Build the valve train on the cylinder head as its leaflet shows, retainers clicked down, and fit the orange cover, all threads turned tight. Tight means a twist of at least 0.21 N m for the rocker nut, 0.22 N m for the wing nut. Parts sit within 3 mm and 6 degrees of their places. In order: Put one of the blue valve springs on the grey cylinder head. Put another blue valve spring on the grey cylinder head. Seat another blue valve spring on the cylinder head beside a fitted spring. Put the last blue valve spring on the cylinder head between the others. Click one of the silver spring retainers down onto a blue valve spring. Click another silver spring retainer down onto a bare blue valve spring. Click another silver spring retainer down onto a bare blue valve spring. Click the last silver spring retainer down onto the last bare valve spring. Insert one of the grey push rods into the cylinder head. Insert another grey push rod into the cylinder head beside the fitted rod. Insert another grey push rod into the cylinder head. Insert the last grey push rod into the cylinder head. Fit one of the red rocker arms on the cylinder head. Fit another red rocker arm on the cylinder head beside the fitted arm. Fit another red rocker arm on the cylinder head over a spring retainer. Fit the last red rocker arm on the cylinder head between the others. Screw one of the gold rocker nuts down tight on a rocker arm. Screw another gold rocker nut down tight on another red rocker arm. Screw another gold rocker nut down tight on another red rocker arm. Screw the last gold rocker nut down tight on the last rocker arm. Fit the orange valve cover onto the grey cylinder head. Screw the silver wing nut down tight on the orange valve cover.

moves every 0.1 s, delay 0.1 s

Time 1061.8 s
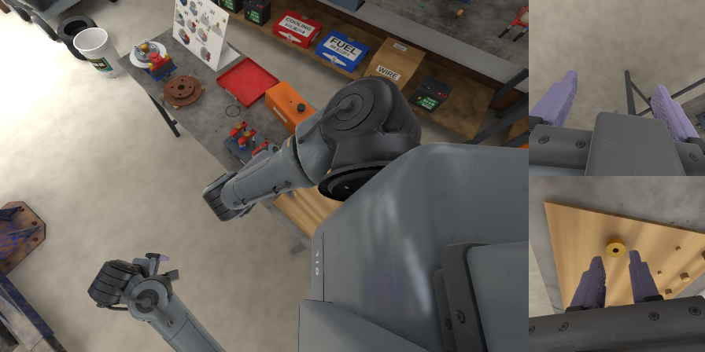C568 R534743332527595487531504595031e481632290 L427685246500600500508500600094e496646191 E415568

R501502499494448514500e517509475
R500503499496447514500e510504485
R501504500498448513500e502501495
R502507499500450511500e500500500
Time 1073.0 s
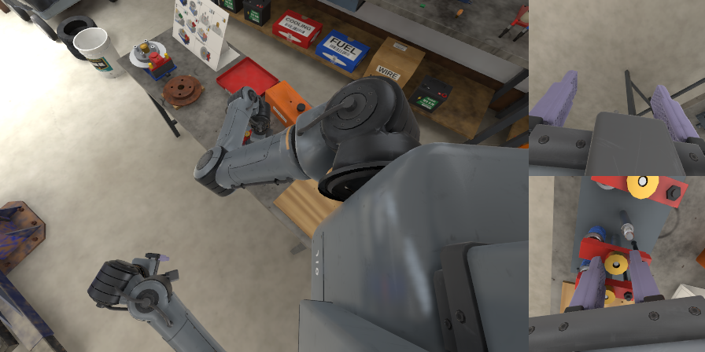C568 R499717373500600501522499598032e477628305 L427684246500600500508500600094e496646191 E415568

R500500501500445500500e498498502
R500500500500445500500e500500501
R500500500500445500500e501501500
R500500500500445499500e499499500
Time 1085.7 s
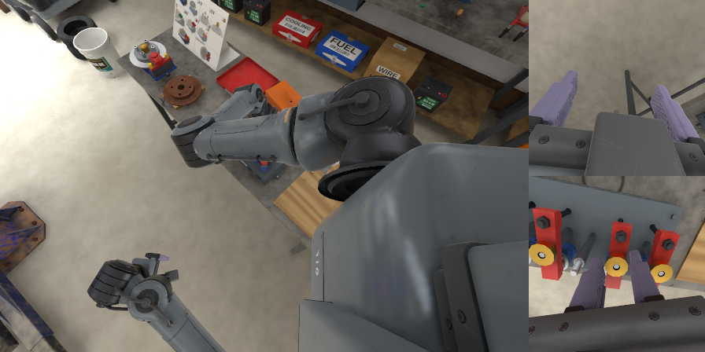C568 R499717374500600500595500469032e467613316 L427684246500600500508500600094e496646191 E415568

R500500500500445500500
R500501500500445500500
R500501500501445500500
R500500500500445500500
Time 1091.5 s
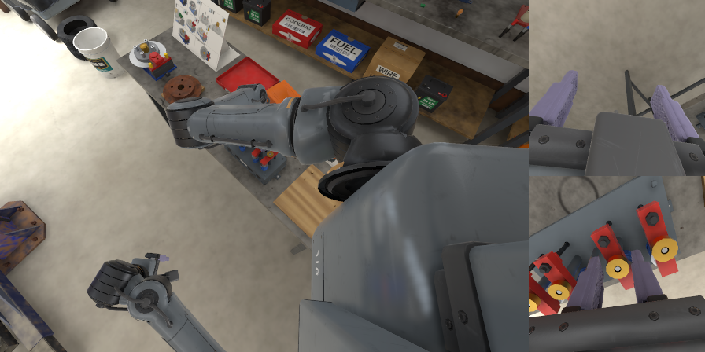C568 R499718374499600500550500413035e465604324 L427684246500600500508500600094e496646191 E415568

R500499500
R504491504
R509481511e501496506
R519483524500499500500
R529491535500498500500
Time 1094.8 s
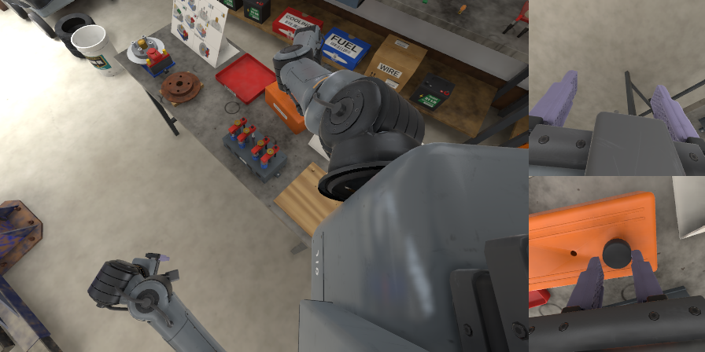C568 R545711425500600500558500419044e521610364 L427684241500600500508500600094e496645187 E415568

hold
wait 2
R500501500
R500503500
R500510500e507507497
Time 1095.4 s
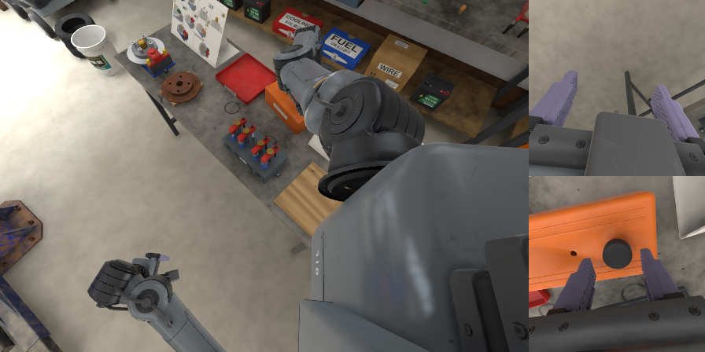C568 R545711426500600500558500419056e521610364 L427684241500600500508500600094e496645187 E415568

R500517500e514511496
R499520498e517509497
R500517500e517507498
R500513501e513505499
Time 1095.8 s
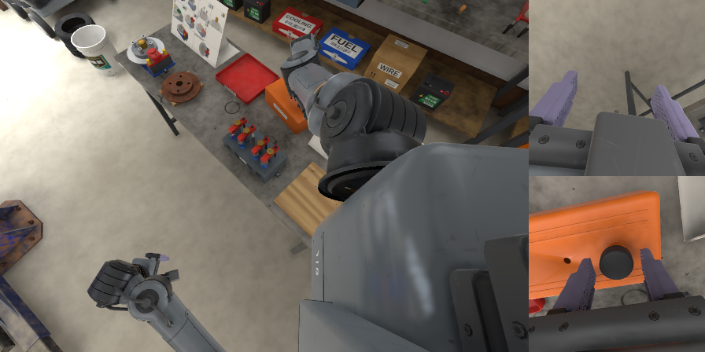C568 R545718425500600500558500419056e527613363 L427684241500600500508500600094e496645187 E415568

R500508500e508503499
R500503500e503501499
R500501500e501501500
Re500501500
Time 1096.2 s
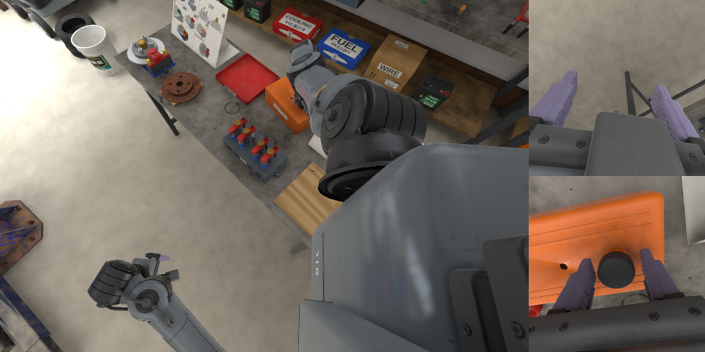C568 R541724429500600500558500418056e526617366 L421686246500600500509500600094e490647191 E415568

hold
hold
R500500500500500500460
R500500500500500500460
R500500500500500500460
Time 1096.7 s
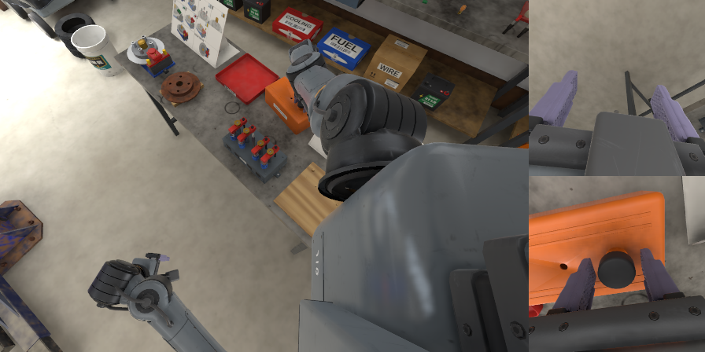C568 R541724429500600500558500418056e526617366 L421686246500600500509500600094e490647191 E415568

R500500500500500500460
R500500500500500500490
R500500500500500500490
R500499500500500500490
R500486501
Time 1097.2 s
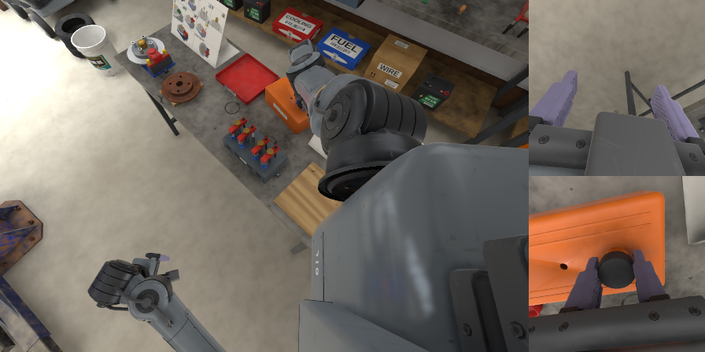C568 R541724429500600500558500418039e526617366 L421686246500600500509500600094e490647191 E415568

R500467501
R500452503
R499447502
R493453496501500500500
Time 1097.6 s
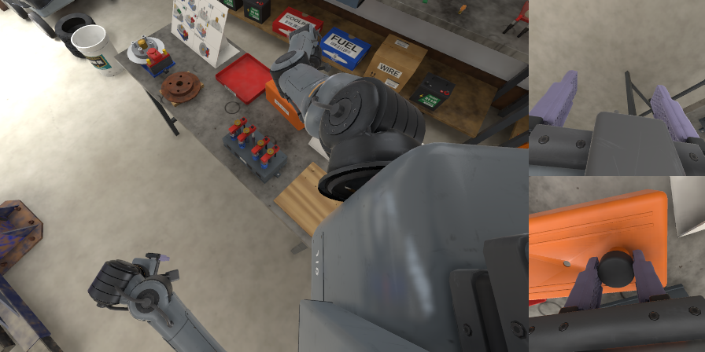C568 R541709429500600499558499418039e515615366 L421686246500600500509500600094e490647191 E415568

R483463490501499501500e463491493
R473471481501498501500e455486489
R468474475501498501500e448479485
R465475470502498502500e447473482
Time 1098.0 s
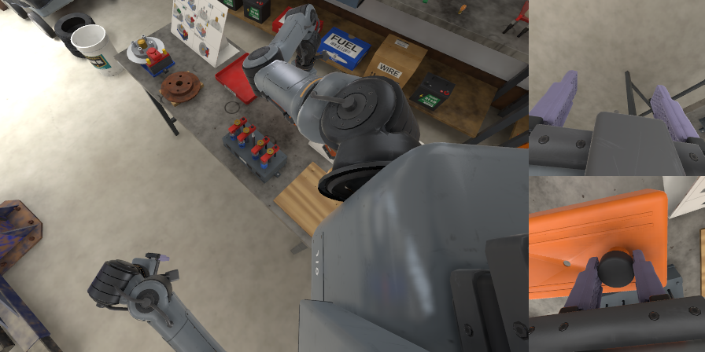C568 R536691419500600500560500420039e503608359 L427683241500600500508500600094e496645187 E415568

R466475468502498502500e449468479
R468475466502497501500e454463479
R470475464501496501500e458459477
R472474462502497502500e463452477
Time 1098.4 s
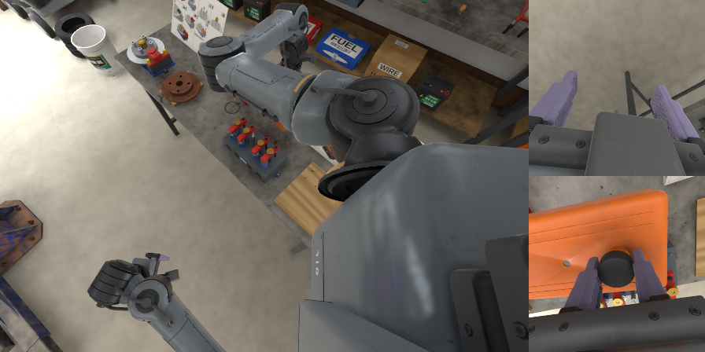C568 R522681404498600502564503423039e481594350 L427683241500600500508500600094e496645187 E415568

R474475461502497502500e468448476
R476478459502496501500e474450474
R478482457502496501500e478461470
R480486454501497502500
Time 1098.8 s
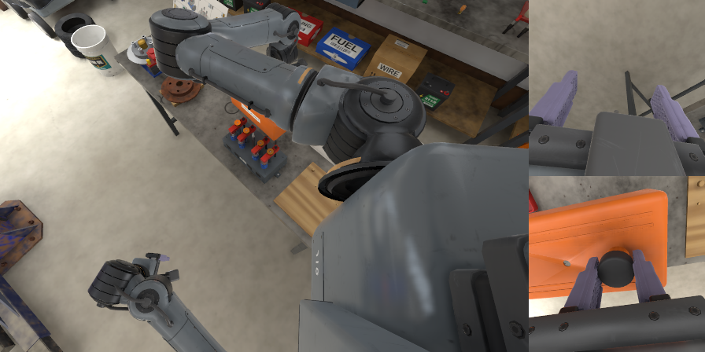C568 R506673390496600505567506426039e462576343 L421686246500600500509500600094e490647191 E415568

R483491453501498501500 L500500500
R487497460501498501500
R491503471
R495504485
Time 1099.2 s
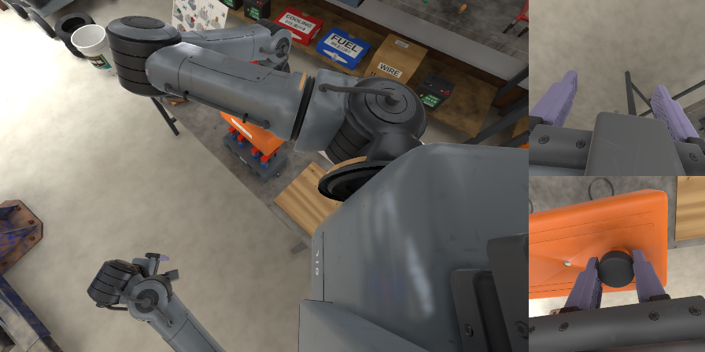C568 R504669367494600505570508429039e458566323 L427683241500600500508500600094e496645187 E415568

R498504495
hold
hold
R499498501502500501500
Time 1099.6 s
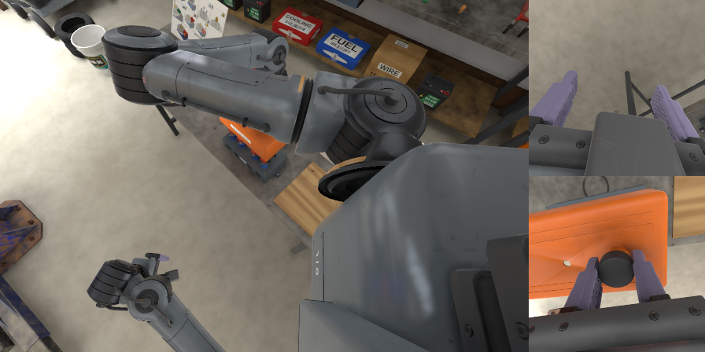C568 R503670364495600505570507429039e457567319 L427683241500600500508500600094e496645187 E415568

hold
hold
hold
hold
hold
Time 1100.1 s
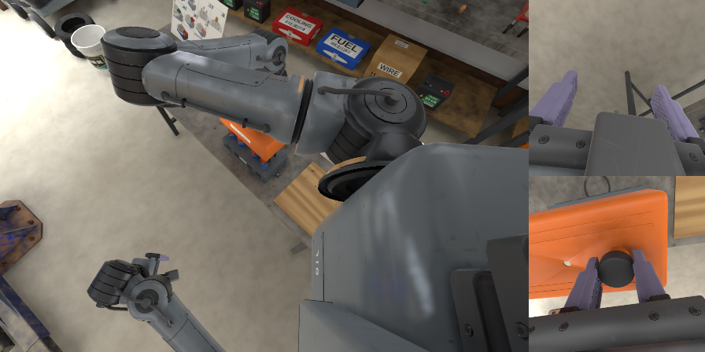C568 R503670364494600506570508429039e457567319 L427683241500600500508500600094e496645187 E415568

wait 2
R499507501501499502500
R498518501500499502500
R499530500
R499538500
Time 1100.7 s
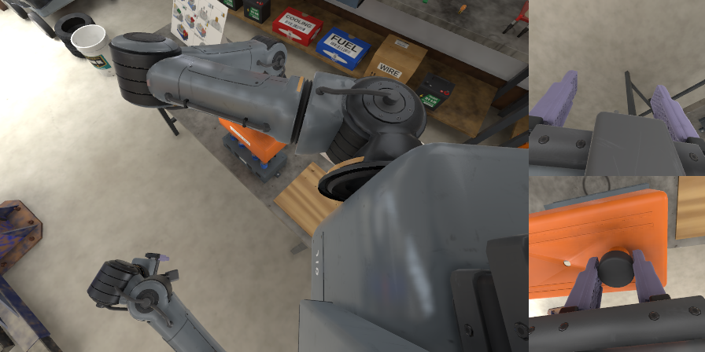C568 R503676364493600505571508430039e457570320 L427683241500600500508500600094e496645187 E415568

R500539500
R500534500
R499525501
R499516500
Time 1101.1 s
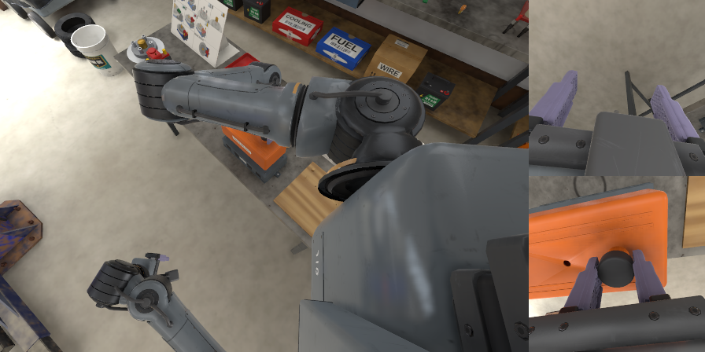C568 R503694364493600505571508430039e459582321 L427683241500600500508500600094e496645187 E415568

R499507501
hold
hold
hold
R500499500
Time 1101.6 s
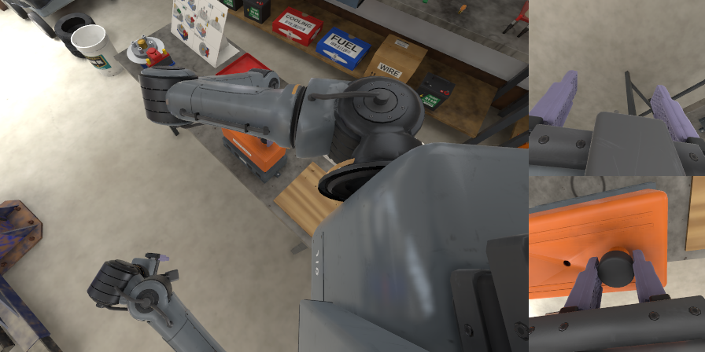C568 R503697364493600505571508430039e460586321 L427683241500600500508500600094e496645187 E415568

R500500500501501500500
R500501500
R499503500
R500504500
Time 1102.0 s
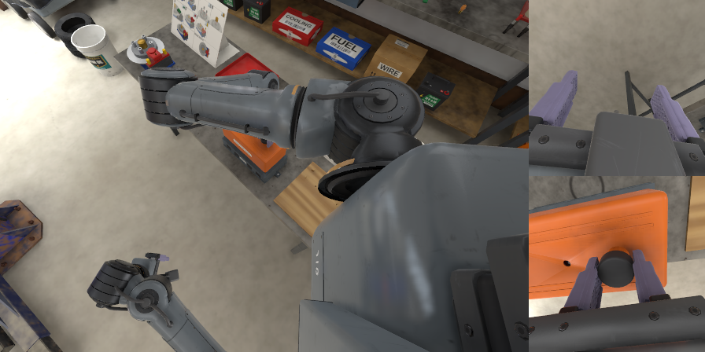C568 R503698364494600505570508429039e460586321 L427683241500600500508500600094e496645187 E415568

R500504500
R500504501
R500504501
R500503501
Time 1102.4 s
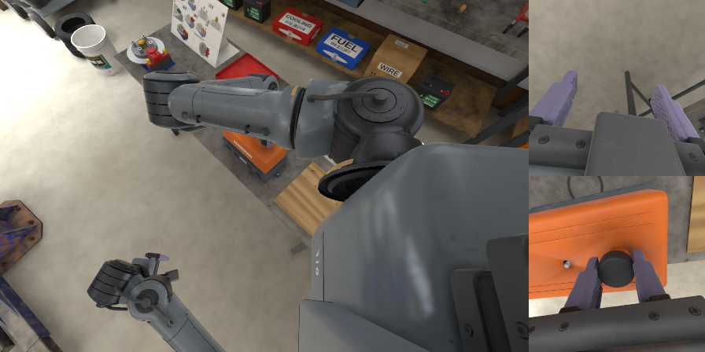C568 R503701364494600505570508429039e460588321 L427683241500600500508500600094e496645187 E415568

R499503500
R499504500
R500503500
R500502501
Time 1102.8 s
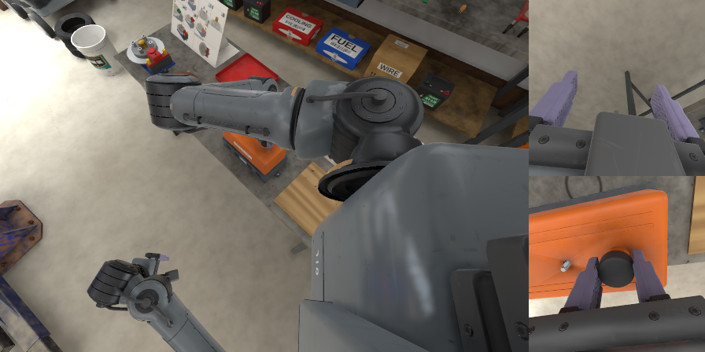C568 R503703364494600505570508429039e460589321 L427683241500600500508500600094e496645187 E415568

hold
hold
R500499501501500500510
R499500501500500500508
hold
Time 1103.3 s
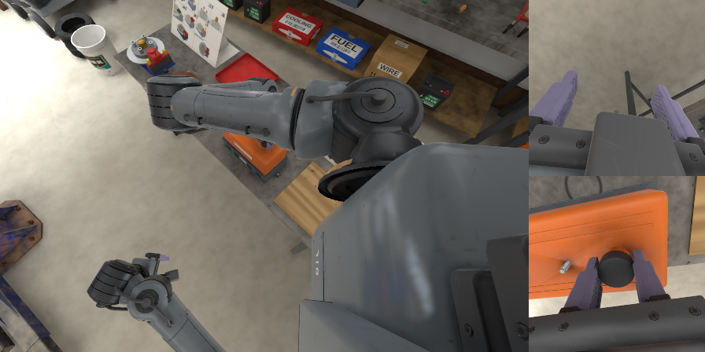C568 R503703364494600506570508429039e461590321 L427683241500600500508500600094e496645187 E415568

hold
hold
R501497500
R501491499
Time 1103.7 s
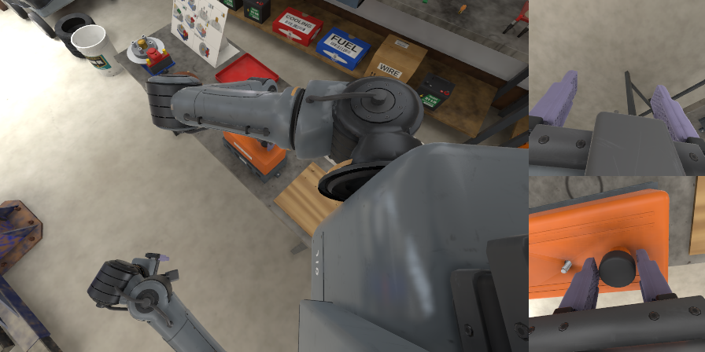C568 R503703364494600505570508429047e461590321 L427683241500600500508500600094e496645187 E415568

R501482499
R501473498
R502468498
R502469498
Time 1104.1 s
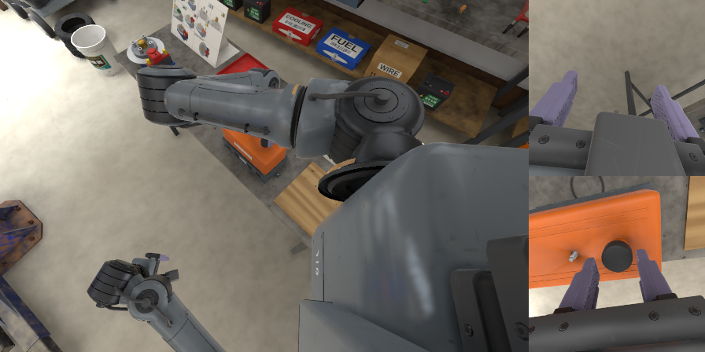C568 R503694363494600506570508429047e459585321 L427683241500600500508500600094e496645187 E415568

R501478499
R500491499
hold
R500500500
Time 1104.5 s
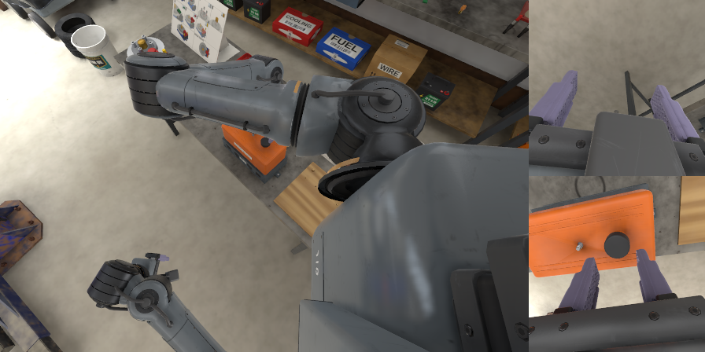C568 R504686363494600506570508429047e458578320 L427683241500600500508500600094e496645187 E415568

hold
B501502497
B505506488
B510513476
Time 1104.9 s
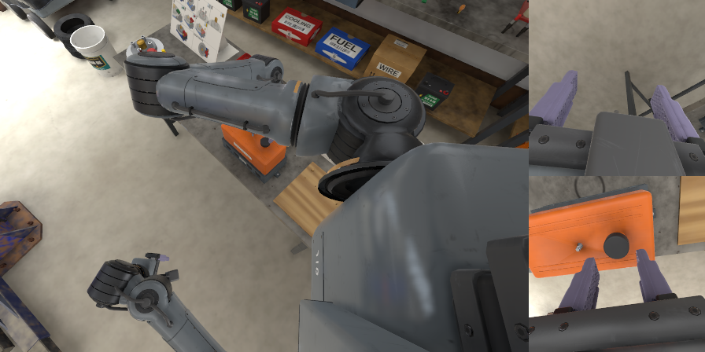C568 R504686363494600505570508429047e458578320 L427683242500600500509500600094e496645187 E415568

B515519464
B519525454
B523529446
B527533438
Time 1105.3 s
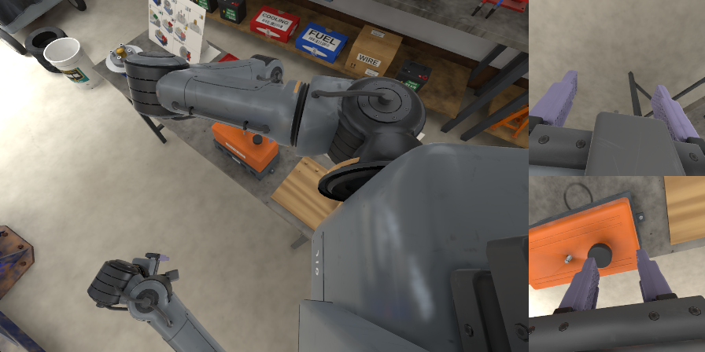C568 R506686365494600506568508427047e458578324 L425683247500600500512500599094e494644190 E415568

B530536432
B532538428
B533539426
B533539425
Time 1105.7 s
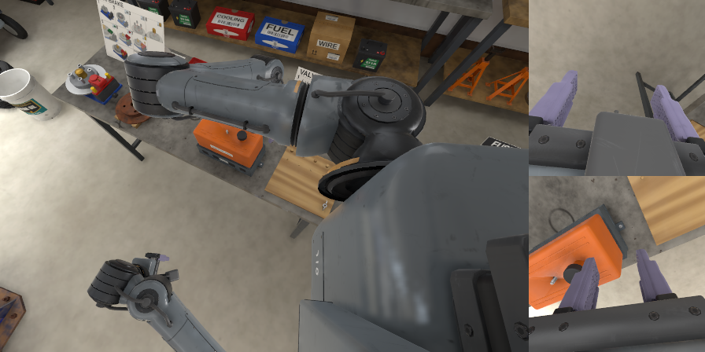C568 R502683368494600506568508427047e454575327 L422680249500600500511500599094e492642193 E415568

B532538426
B530536430
B528533435
B525530442
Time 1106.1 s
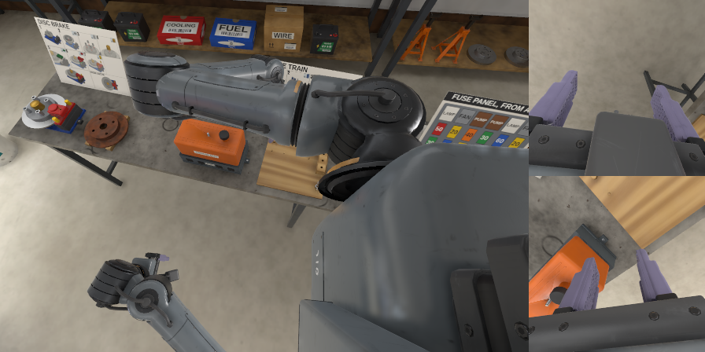C568 R504686364494600506568508427047e456577323 L423683245500600500512500599094e493644189 E415568

B521526451
B517521461
B512515471
B507509482
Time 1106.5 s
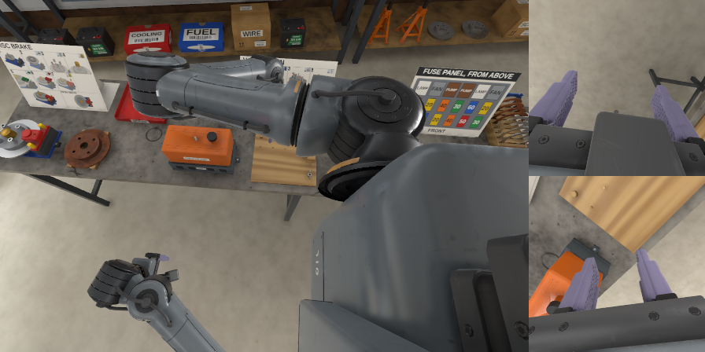C569 R499686362494600505570508429047e453578320 L422683241500600500509500600094e491645186 E415568

hold
hold
hold
hold
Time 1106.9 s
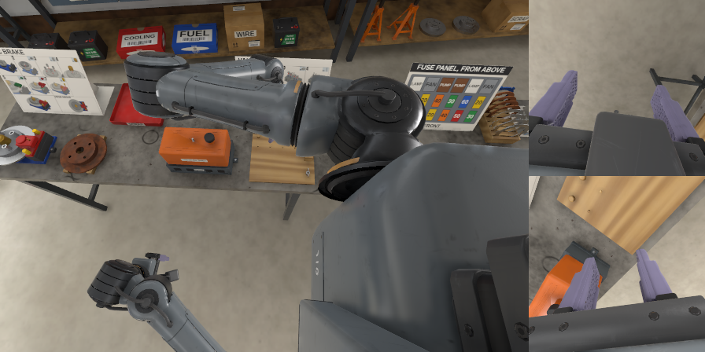C568 R503687366494600505571508430047e458579323 L427684244500600500508500600094e496646189 E415568

R502502500500498500511
R513513502501485499500
R524524503502470497500
R532530502502459496500
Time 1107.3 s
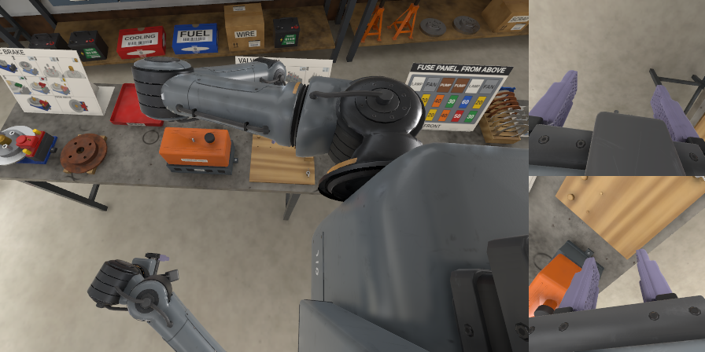C568 R507691366494600505581508442047e459582324 L427684244500600500508500600094e496646189 E415568

R534532499502451495500
R536532490502448495500
R535531481501447495500
R534531479501447495500
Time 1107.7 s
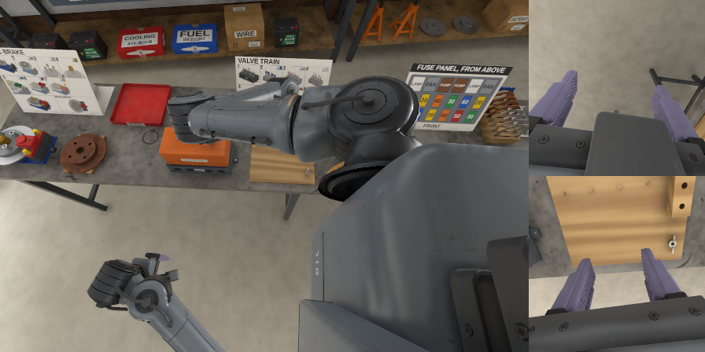C568 R523705364498600505599501514058e465603324 L427684244500600500508500600094e496646189 E415568

R533532481501447496500
R533534485500447496500
R534535490500449495500e533546466
R534538491500452495500e540546457
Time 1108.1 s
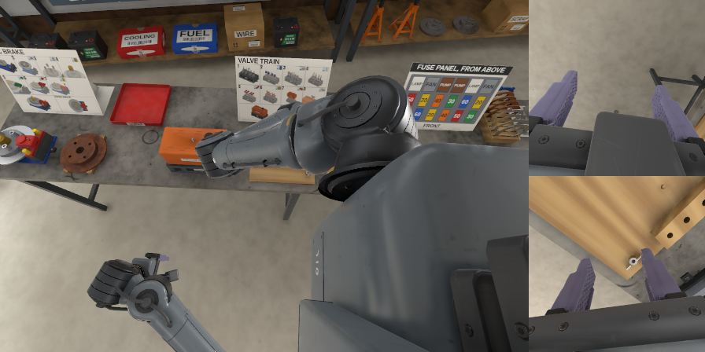C568 R538720357501600505557496582058e476624313 L427684244500600500508500600094e496646189 E415568

R533539489500458496500e538536464
R525534492500472498500
R515525498500485499500
R506513500501493500500
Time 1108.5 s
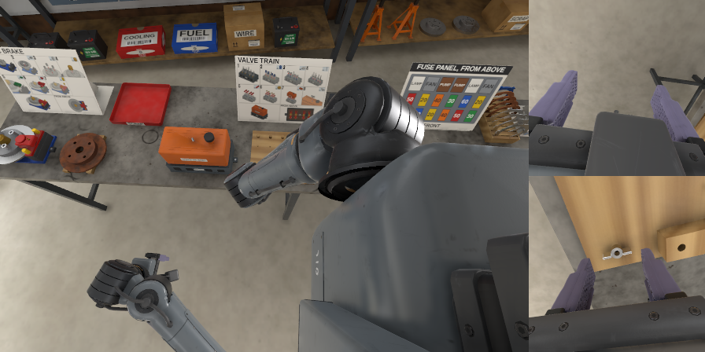C568 R550736353503600505507495600058e491640300 L427684244500600500508500600094e496646190 E415568

R501504500501498500500
hold
hold
R501507500497501501500
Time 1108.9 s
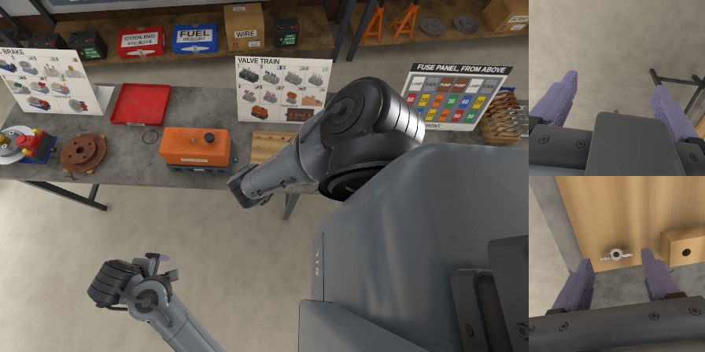C568 R551738353502600505503494600058e493641300 L427684244500600500508500600094e496646189 E415568

R502514500494502502500
R502515501
R500514501e508504501
R499510500e507504496
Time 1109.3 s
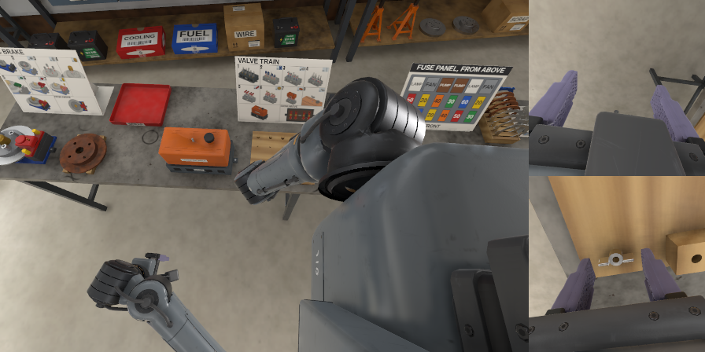C568 R552744353501600500504500600058e497643303 L427684244500600500508500600094e496646189 E415568

R500505499e505503495
R500502500
hold
hold
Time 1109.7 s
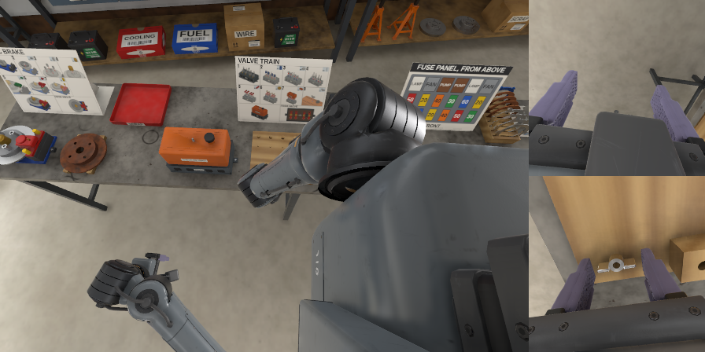C568 R552746353501600500504500600058e499644301 L427684244500600500508500600094e496646189 E415568

hold
R500500500500500500460
R500500500500500500460
R500500500500500500460
hold
R500500500500500500460
R500500500500500500490
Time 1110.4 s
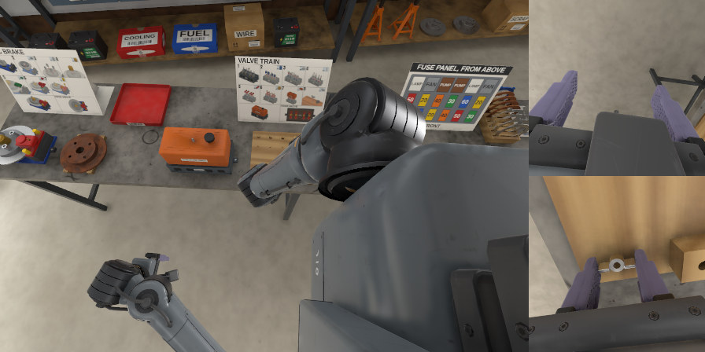C568 R552746353501600500504500600043e499644301 L427684244500600500508500600094e496646189 E415568

R498492500500499500490
R494479501500497500490
R481471503500491501500
R463469507499481501500
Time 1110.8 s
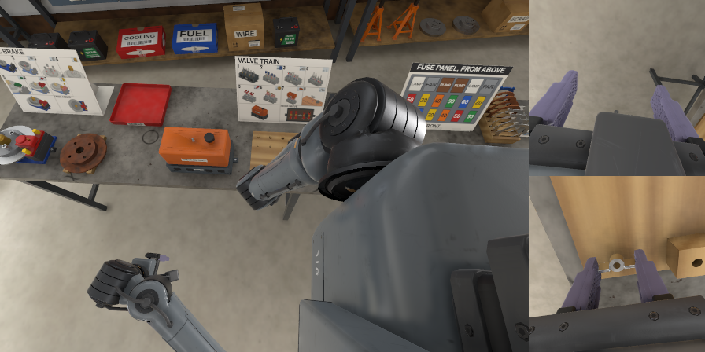C568 R550742353501600500502500600043e498644299 L427684244500600500508500600094e496646189 E415568

R449470509499471500500
R443471509500463500500
R443471508500458501500e505501485
R442472509499454501500e498499498
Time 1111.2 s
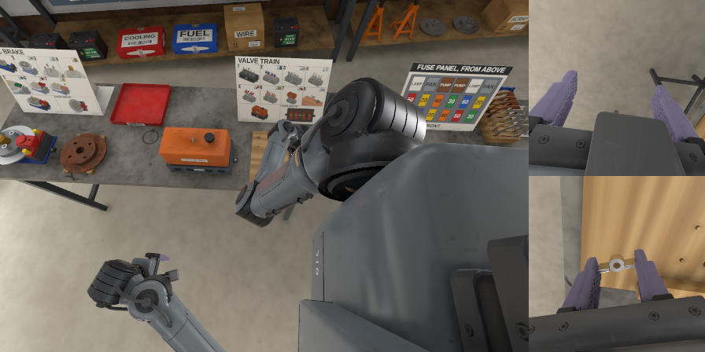C568 R530728356501600500462500592043e498644287 L427684244500600500508500600094e496646189 E415568

R443474509499452500500e484492508
R446475509499451500500e463479514
R448475509500451500500e451467515
R446474509500448500500e451461513
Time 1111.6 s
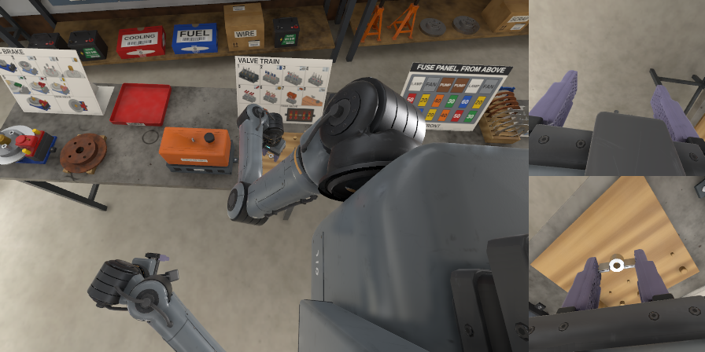C568 R506716360500600500410500544043e490639289 L427684244500600500508500600094e496646189 E415568

R444473509500445500500e453455513
R444472510500444500500e455448514
R443472510500445500500e459444514
R443472509500446500500e467444514
